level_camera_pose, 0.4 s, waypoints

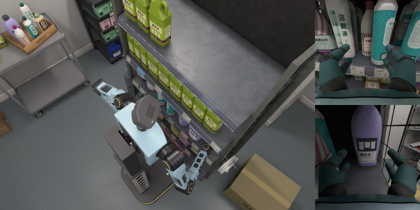R 468 1549 613, 82 0 57, 57 0 -82, 89, tips 19 -53 131, 19 52 131, -19 53 131, -19 -53 131. L -124 1552 886, 69 1 72, 72 0 -69, 78, tips 19 47 131, 19 -47 132, -19 -47 131, -19 48 131. Base. Camera 1655, -3 88 48, 100 3 0
R617887403582500557557500418089t500500500i500500500m500500500r500500500 L469888472569501572572500431078t500500500i500500500m500500500r500500500 B500500500

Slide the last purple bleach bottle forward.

R619887404582501557557500418090 L469888472569501572572500431079t500501500
